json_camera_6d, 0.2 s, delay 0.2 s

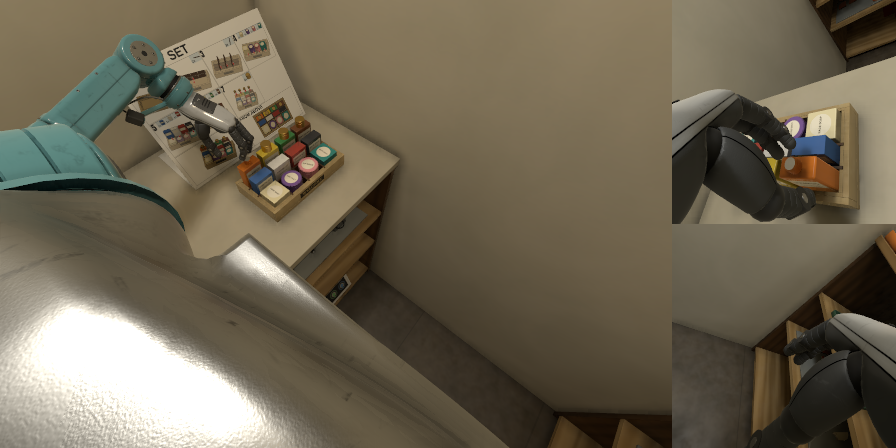R 313 554 524, 0 53 85, 93 -31 19, 96, tips 15 -12 123, 21 106 124, 4 106 125. L -241 -163 663, 1 53 85, -100 -4 4, 42, tips 15 -18 124, 24 -75 125, 6 -76 125. Base. Head 40 58. Camera 1473, 0 -53 -85
{"right": {"position": [0.313, 0.554, 0.524], "rotation": [-0.362, -0.791, 0.494, 0.932, -0.306, 0.193], "gripper": 0.096, "thumb": [0.015, -0.012, 0.123], "index": [0.021, 0.106, 0.124], "middle": [0.004, 0.106, 0.125]}, "left": {"position": [-0.241, -0.163, 0.663], "rotation": [-0.057, 0.848, -0.527, -0.998, -0.040, 0.042], "gripper": 0.042, "thumb": [0.015, -0.018, 0.124], "index": [0.024, -0.075, 0.125], "middle": [0.006, -0.076, 0.125]}, "base": [0.000, 0.000, 0.000], "head": [0.702, 1.016]}

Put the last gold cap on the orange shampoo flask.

{"right": {"position": [0.313, 0.554, 0.524], "rotation": [-0.362, -0.790, 0.494, 0.932, -0.306, 0.193], "gripper": 0.096, "thumb": [0.015, -0.012, 0.123], "index": [0.021, 0.106, 0.124], "middle": [0.004, 0.106, 0.125]}, "left": {"position": [-0.299, -0.119, 0.646], "rotation": [0.262, 0.819, -0.511, -0.965, 0.226, -0.132], "gripper": 0.042, "thumb": [0.015, -0.018, 0.124], "index": [0.024, -0.075, 0.125], "middle": [0.006, -0.076, 0.125]}, "base": [0.000, 0.000, 0.000], "head": [0.699, 1.015]}
